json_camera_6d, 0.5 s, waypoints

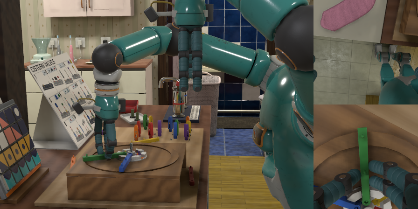R -124 117 1242, -3 97 25, -36 -24 90, 9, tips 0 -15 145, 12 12 146, -12 11 147. L 62 -52 935, 2 98 21, 5 -21 98, 126, tips 0 75 145, 12 -74 147, -12 -74 147. Base. Camera 466, -2 -98 -20
{"right": {"position": [-0.124, 0.117, 1.242], "rotation": [-0.933, 0.060, -0.354, -0.358, -0.240, 0.902], "gripper": 0.009, "thumb": [0.000, -0.015, 0.145], "index": [0.012, 0.012, 0.146], "middle": [-0.012, 0.011, 0.147]}, "left": {"position": [0.062, -0.052, 0.935], "rotation": [-0.998, 0.004, 0.055, 0.053, -0.207, 0.977], "gripper": 0.126, "thumb": [0.000, 0.075, 0.145], "index": [0.012, -0.074, 0.147], "middle": [-0.012, -0.074, 0.147]}, "base": [0.000, 0.000, 0.000]}

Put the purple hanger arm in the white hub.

{"right": {"position": [-0.131, 0.074, 1.287], "rotation": [-0.899, 0.082, -0.429, -0.436, -0.228, 0.870], "gripper": 0.036, "thumb": [0.000, -0.027, 0.145], "index": [0.012, 0.026, 0.146], "middle": [-0.012, 0.026, 0.146]}, "left": {"position": [0.062, -0.052, 0.935], "rotation": [-0.998, 0.004, 0.055, 0.053, -0.207, 0.977], "gripper": 0.126, "thumb": [0.000, 0.075, 0.145], "index": [0.012, -0.074, 0.147], "middle": [-0.012, -0.074, 0.147]}, "base": [0.000, 0.000, 0.000]}
